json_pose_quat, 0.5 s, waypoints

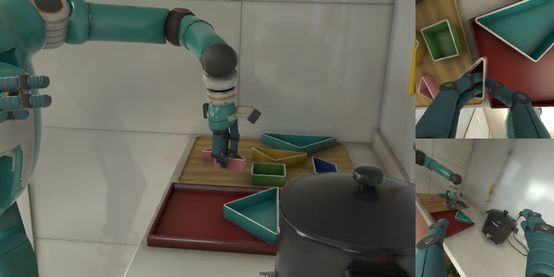R 443 -161 338, 48 88 -7, 81 -41 42, 126, tips 0 -75 146, 12 74 147, -12 74 147. L 444 355 96, -3 19 -98, 16 -97 -19, 0, tips 0 8 144, 12 -8 146, -12 -8 146. Base. Camera 1003 -600 521, -51 80 -32, 84 54 1
{"right": {"position": [0.443, -0.161, 0.338], "rotation": [0.213, -0.535, -0.501, -0.646], "gripper": 0.126, "thumb": [0.000, -0.075, 0.146], "index": [0.012, 0.074, 0.147], "middle": [-0.012, 0.074, 0.147]}, "left": {"position": [0.444, 0.355, 0.096], "rotation": [0.094, -0.992, -0.083, 0.006], "gripper": 0.000, "thumb": [0.000, 0.008, 0.144], "index": [0.012, -0.008, 0.146], "middle": [-0.012, -0.008, 0.146]}, "base": [0.000, 0.000, 0.000]}

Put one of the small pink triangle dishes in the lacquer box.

{"left": {"position": [0.476, 0.312, 0.094], "rotation": [0.095, -0.972, 0.212, -0.025], "thumb": [0.000, -0.019, 0.127], "index": [0.012, 0.014, 0.134], "middle": [-0.012, 0.015, 0.134]}}
